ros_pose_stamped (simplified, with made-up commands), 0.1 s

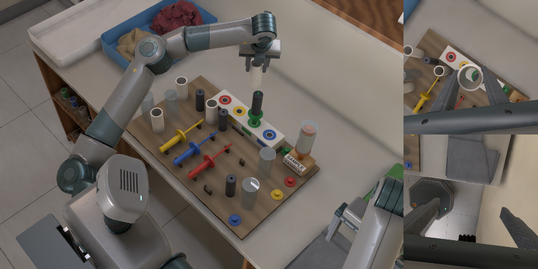R 380 -469 477, 0 0 -100, 0 -100 0, 128. L 755 177 345, 24 23 -94, 68 -73 0, 45. Base. Camera -145 -535 1461, 41 45 -80, 74 -68 0
right_pose: {position: {x: 0.3796, y: -0.4690, z: 0.4772}, orientation: {x: -1.000, y: 0.000, z: 0.002, w: 0.001}}
right_gripper: {position: 0.1280}
left_pose: {position: {x: 0.7549, y: 0.1775, z: 0.3453}, orientation: {x: -0.917, y: -0.361, z: -0.158, w: 0.065}}
left_gripper: {position: 0.0449}
base: {forward: 0.0000, left: 0.0000, turn_left: 0.000}

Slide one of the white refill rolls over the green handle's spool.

right_pose: {position: {x: 0.3791, y: -0.4692, z: 0.4772}, orientation: {x: -1.000, y: 0.000, z: 0.001, w: 0.001}}
left_pose: {position: {x: 0.7536, y: 0.1521, z: 0.3401}, orientation: {x: -0.909, y: -0.378, z: -0.162, w: 0.066}}
left_gripper: {position: 0.0435}
